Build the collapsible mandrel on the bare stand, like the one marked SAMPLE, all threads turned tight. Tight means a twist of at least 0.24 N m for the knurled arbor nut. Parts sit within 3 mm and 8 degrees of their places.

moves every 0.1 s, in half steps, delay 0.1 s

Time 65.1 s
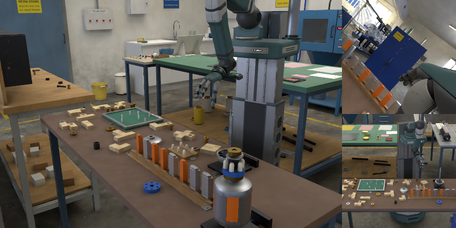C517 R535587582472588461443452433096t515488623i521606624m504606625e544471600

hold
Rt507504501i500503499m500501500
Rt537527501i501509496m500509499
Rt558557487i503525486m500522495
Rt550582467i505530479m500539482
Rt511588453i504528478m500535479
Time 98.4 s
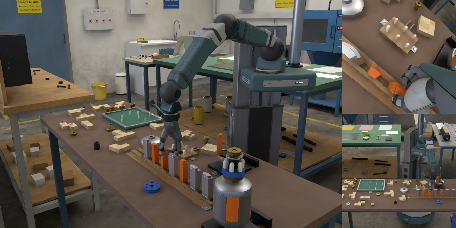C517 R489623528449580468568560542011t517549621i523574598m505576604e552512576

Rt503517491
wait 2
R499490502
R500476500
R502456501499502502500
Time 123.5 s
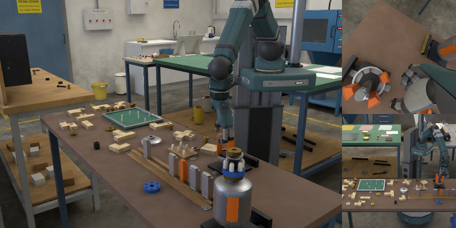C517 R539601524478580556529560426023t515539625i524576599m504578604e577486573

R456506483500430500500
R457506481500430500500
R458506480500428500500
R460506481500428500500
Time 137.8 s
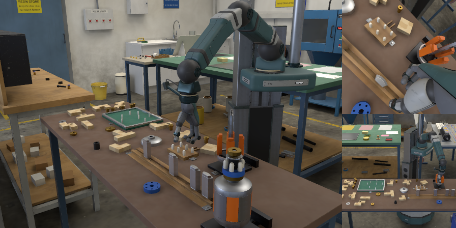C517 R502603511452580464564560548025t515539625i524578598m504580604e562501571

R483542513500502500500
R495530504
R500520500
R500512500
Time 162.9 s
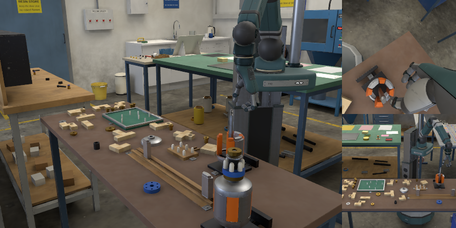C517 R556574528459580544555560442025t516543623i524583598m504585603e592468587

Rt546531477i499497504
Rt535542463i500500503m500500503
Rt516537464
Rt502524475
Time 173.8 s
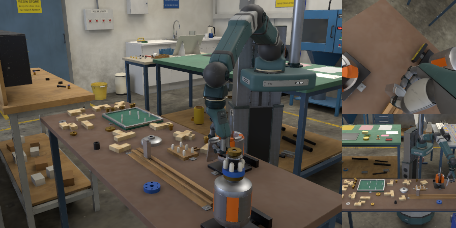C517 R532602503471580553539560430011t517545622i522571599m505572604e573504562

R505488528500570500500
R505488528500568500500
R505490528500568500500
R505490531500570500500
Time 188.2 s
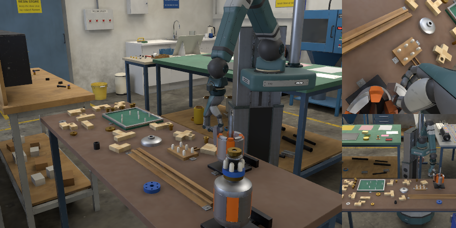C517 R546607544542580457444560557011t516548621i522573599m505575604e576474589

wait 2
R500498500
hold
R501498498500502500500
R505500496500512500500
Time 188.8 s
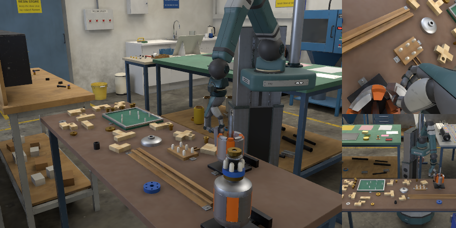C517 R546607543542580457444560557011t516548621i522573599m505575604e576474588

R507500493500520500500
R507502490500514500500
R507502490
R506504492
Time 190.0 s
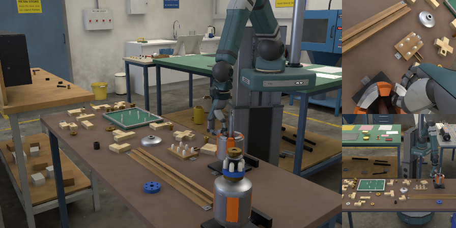C517 R549609540539580454449560561011t516548621i522573599m505575604e577475585

R499502502
hold
R499502502
hold
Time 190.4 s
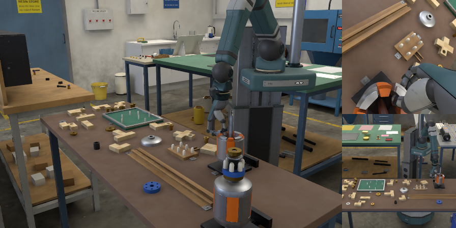C517 R549610540539580454449560561011t516548621i522573599m505575604e576476585

hold
hold
R501502498
R503506495
R505506493500498500500
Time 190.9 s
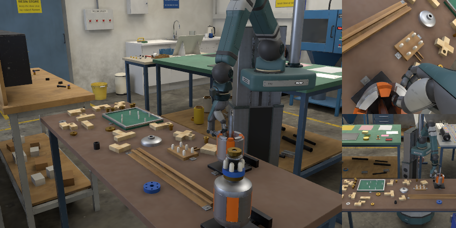C517 R549611540539580454449560561011t516548621i522573599m505575604e576476585

R505504496
R504502498
hold
hold
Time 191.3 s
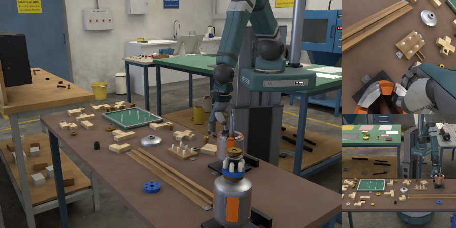C517 R550611539539580454448560561011t516548621i522573598m505575603e576477584

hold
Rt499482505i500499500m500499500
Rt500474506
Rt501472505
Rt500487502i500501500m500501500
Rt499489501
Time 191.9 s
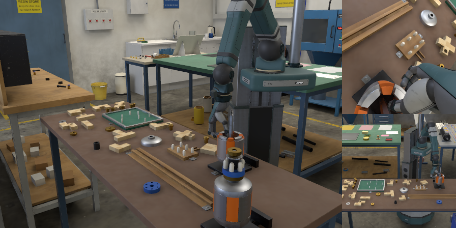C517 R550611540539580454448560561023t516535625i522572598m505574603e576477584

Rt498492500
Rt497494500
Rt497498500
Rt498501500
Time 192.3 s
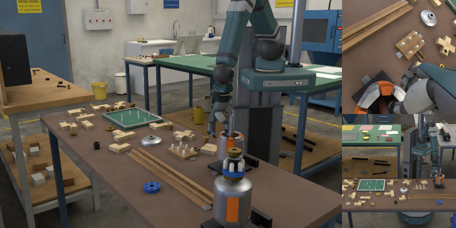C517 R549611539539580454448560561025t515534624i522573598m505575603e576477584

Rt499504499
Rt501506499
Rt502506500
Rt501501501
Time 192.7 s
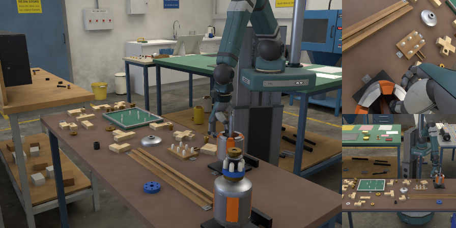C517 R550611539539580454448560561020t514538623i522573598m505575603e576477584

R500492500t501498501
R500482500t500497501
R499466502
R499450502
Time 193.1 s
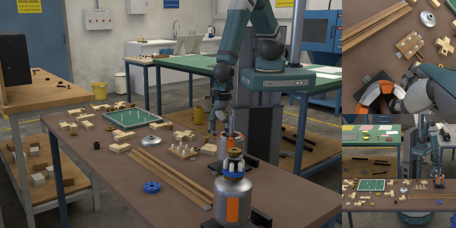C517 R550609539539580454448560561021t515538625i522573598m505575603e577476585

R500430500t500499500
R500414500
R500406500
R500408500
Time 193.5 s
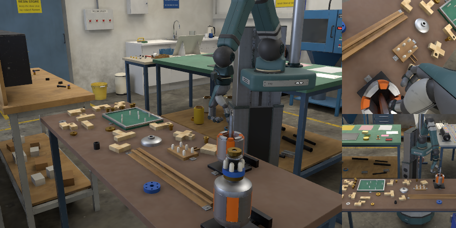C517 R549593539539580454448560561022t515537625i522573598m505575603e583468592

R500420500
R500434500
R500452500
R498466499
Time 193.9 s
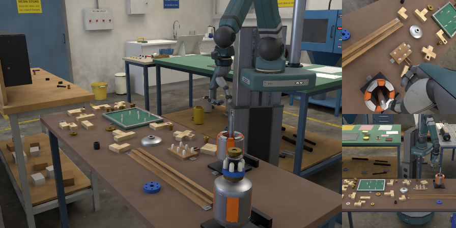C517 R550577539539580454448560561022t515536625i522573598m505575603e590462601

R498482499
hold
hold
hold
Rt501499500i500500503m500499500
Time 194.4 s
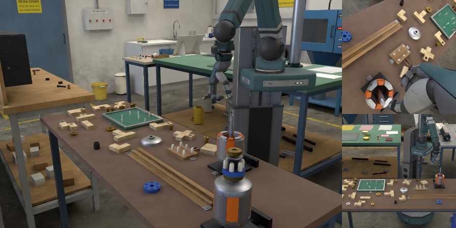C517 R549573539539580454448560561022t515536625i522573598m505575603e591461603

Rt500489502i498506515m500493497
Rt500472503i496518525m500480489
Rt500459500i494528521m501473482
Rt501463496i495524509m502478479
Rt500476495m501486485
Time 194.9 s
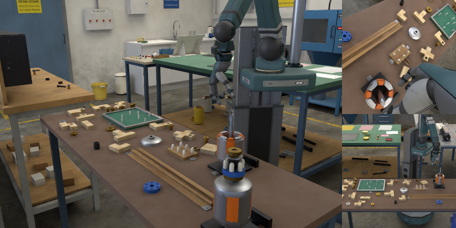C517 R549574539539580454448560561048t515511628i518593624m505556593e591461603

Rm501495490
Rt500496499m500498494
Rm500500496
R493504507500502500500t500515501i499489501
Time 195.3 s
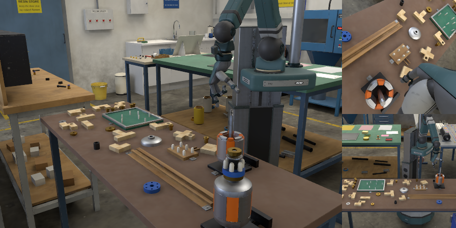C517 R549574539539580454448560561071t515488623i516605624m506543576e591461603

R480512518499506502500t500514501
R461524534498508503500t500512500i500487499
R444534548494508505500t500508496i500488490
R432542557491504509500t501511489i501486483
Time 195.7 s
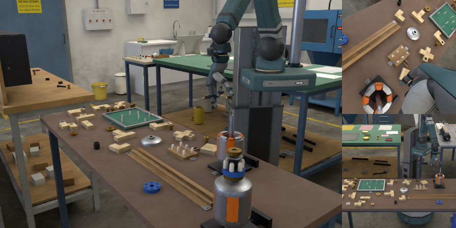C517 R545576543537580452450560562051t515502624i515593625m506543574e589461603

R427544561490498515500t501512484i501489485
R426546563489492519500t500509486i500497493
R425544564488488523500i500498498
R424544566491486526500t499500500
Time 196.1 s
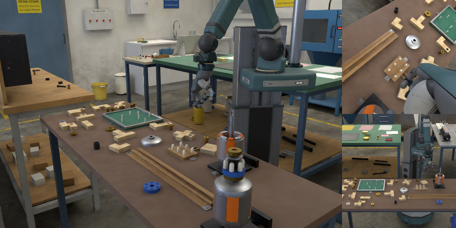C517 R530585555530579447444559557030t516515610i516578608m506543574e582463606

R424544566495484528500t500506498i501492497m500500497
R424544566498484530500t500503499i500499499m500500499
R422546567500484532500t501505498i500498499m500500498
R422546567504482532500t500498500i499503501m500500502
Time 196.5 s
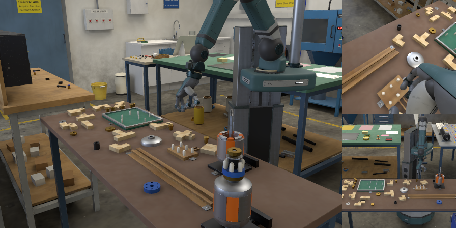C517 R514595568520582446427549548023t516520607i517573607m506544573e572467608

R424546566507482532500t500497500
R425546564508484533500
R427548564511484533500i500501500
R429550562514484532500
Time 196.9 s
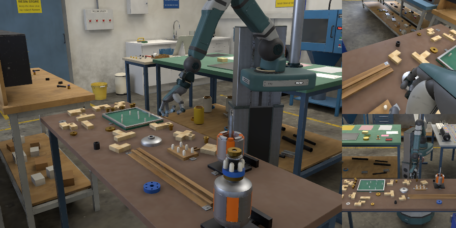C517 R498605581508587451413529539026t516518606i516576608m506543574e560474612

R430554560515486530500
R432558557514490525500
R436562555512496518500
R447562546508500513500
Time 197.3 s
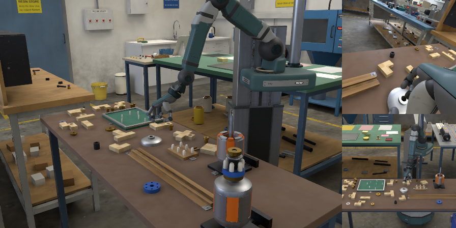C517 R483617594494592461405507531027t516517606i516576607m506544574e547486616

R463556535
R478546521502502504500
R492534511
R498522506
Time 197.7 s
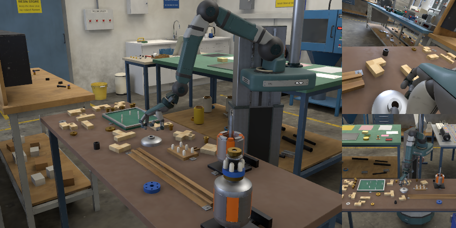C517 R474629601489593464405501532027t516517606i516576607m506544574e539498618

R499514502
R500508500
R500504500
hold
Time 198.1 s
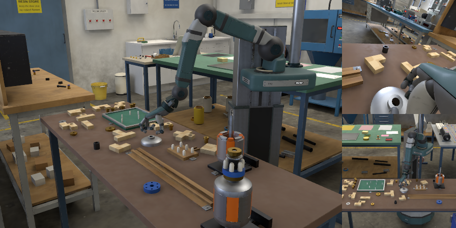C517 R474632602488593464405500532027t516517606i516576607m506544574e537502618

hold
hold
R498510499
R498520499
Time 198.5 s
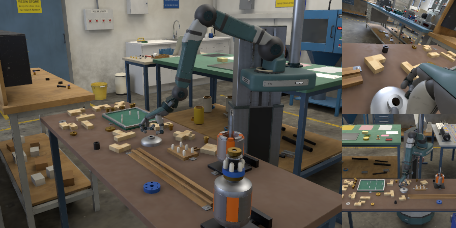C517 R474633602488593464405500532027t516517606i516576607m506544574e537502619

R501524498
R500518500
R500512500
R500508500
